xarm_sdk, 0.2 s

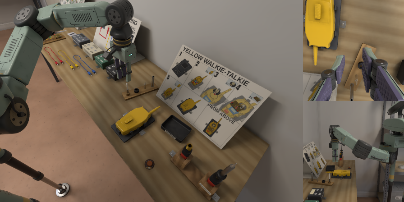R 636 -90 981, -1 0 -100, 0 100 0, 28. Base. Camera 298 -490 1407, 54 39 -75, 64 -76 6
arm.set_servo_cartesian([635.9, -89.9, 981.4, -179.8, -0.4, 179.9])
arm.set_gripper_position(200)
base.move(0.0, 0.0, 0.0)

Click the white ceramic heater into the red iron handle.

arm.set_servo_cartesian([662.6, -62.8, 951.5, -179.8, -0.2, 180.0])
base.move(-0.1, 0.0, 0.0)
